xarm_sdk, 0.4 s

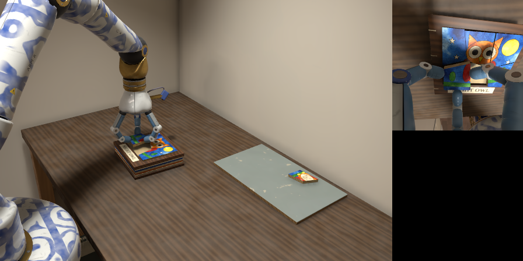R 488 263 51, -5 -6 -100, -48 -87 7, 44, tips 0 -32 133, 27 15 132, -24 13 131. Base. Camera 67 -632 596, 50 73 -46, 83 -56 1
arm.set_servo_cartesian([487.9, 263.2, 51.1, 175.7, 0.7, -29.0])
arm.set_gripper_position(262)
arm.move_thumb(0.0, -32.3, 133.3)
arm.move_index(26.6, 14.6, 132.4)
arm.move_middle(-23.8, 13.2, 131.3)
base.move(0.0, 0.0, 0.0)

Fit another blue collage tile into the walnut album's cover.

arm.set_servo_cartesian([487.4, 263.3, 43.9, 175.7, 0.4, -29.5])
arm.set_gripper_position(167)
arm.move_thumb(0.0, -27.8, 131.6)
arm.move_index(21.5, 9.2, 129.4)
arm.move_middle(-21.7, 11.5, 130.3)
